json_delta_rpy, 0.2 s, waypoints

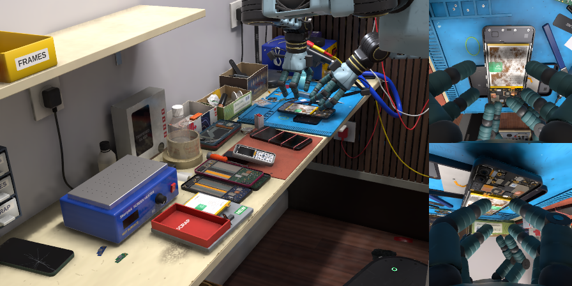R 380 -27 53, 53 46 -71, -65 76 0, 20, tips 19 -18 131, 19 18 131, -19 18 131, -19 -18 131. L 444 -3 66, 0 1 -100, 24 -97 -1, 50, tips 19 33 117, 19 -33 116, -19 -33 116, -19 33 116. Base. Camera -528 1255 645, 66 -62 -42, -70 -71 -5

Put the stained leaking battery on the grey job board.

{"right": {"position": {"x": -0.1, "y": -0.7, "z": -16.5}, "rotation": {"roll": 0.1, "pitch": 0.0, "yaw": 0.0}, "thumb": {"thumb_x": 0.0, "thumb_y": -0.2, "thumb_z": -0.7}, "index": {"index_x": 0.0, "index_y": 0.0, "index_z": 0.1}, "middle": {"middle_x": 0.0, "middle_y": 0.1, "middle_z": 0.1}, "ring": {"ring_x": 0.0, "ring_y": -0.1, "ring_z": 0.1}}, "left": {"position": {"x": -5.3, "y": -12.5, "z": -21.6}, "rotation": {"roll": -0.2, "pitch": -0.3, "yaw": 0.0}, "grip": 0.46, "thumb": {"thumb_x": 0.0, "thumb_y": 0.6, "thumb_z": 0.5}, "index": {"index_x": 0.0, "index_y": -0.2, "index_z": -0.2}, "middle": {"middle_x": 0.0, "middle_y": -0.2, "middle_z": -0.2}, "ring": {"ring_x": 0.0, "ring_y": 0.1, "ring_z": -0.2}}, "base": {"forward": -0.1, "left": 0.0, "turn_left": 0.0}}
